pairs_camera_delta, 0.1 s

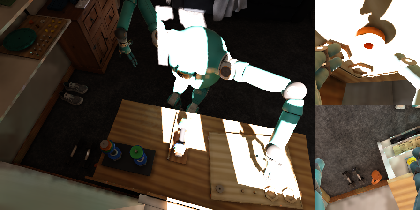R -222 -334 1320, 3 47 88, 82 49 -29, 126, tips 0 -75 146, 12 74 147, -12 74 147. L 659 397 1032, 33 73 59, 68 -62 39, 77, tips 0 47 146, 12 -46 147, -12 -47 146. Base. Camera 1181, -4 -48 -88

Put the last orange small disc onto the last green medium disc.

R: position x=+0 y=+0 z=+0 thumb thumb_x=+0 thumb_y=+0 thumb_z=+0 index index_x=+0 index_y=+0 index_z=+0 middle middle_x=+0 middle_y=+0 middle_z=+0 | L: position x=+4 y=+14 z=+17 rotation rx=-0.6 ry=+0.3 rz=-0.1 grip=-7 thumb thumb_x=+0 thumb_y=-2 thumb_z=+0 index index_x=+0 index_y=+3 index_z=+0 middle middle_x=+0 middle_y=+4 middle_z=+0 | base forward=+0 left=+0 turn_left=+0.0
